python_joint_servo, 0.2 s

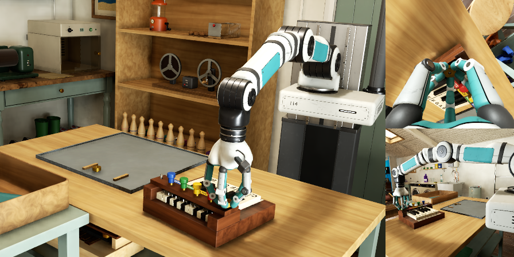R joints 1 71 37 0 72 104, 806 -16 906, 0 0 -100, -26 -96 0, 20, tips 0 -18 146, 17 -7 146, 13 13 145, -9 15 145, -18 -6 145. Torso joints 703. Base. Camera 1770 366 1358, -86 -43 -26, -46 89 5
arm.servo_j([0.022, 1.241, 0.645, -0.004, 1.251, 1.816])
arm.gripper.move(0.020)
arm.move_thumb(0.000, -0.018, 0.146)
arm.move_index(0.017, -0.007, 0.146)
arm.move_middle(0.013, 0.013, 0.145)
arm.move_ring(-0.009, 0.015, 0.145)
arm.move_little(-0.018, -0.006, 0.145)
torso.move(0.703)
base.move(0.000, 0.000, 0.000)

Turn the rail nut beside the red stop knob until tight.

arm.servo_j([0.022, 1.241, 0.643, -0.007, 1.253, 1.827])
arm.gripper.move(0.005)
arm.move_thumb(0.000, 0.005, 0.131)
arm.move_index(-0.011, 0.006, 0.125)
arm.move_middle(-0.013, -0.005, 0.124)
arm.move_ring(0.003, -0.011, 0.126)
arm.move_little(0.013, -0.007, 0.125)
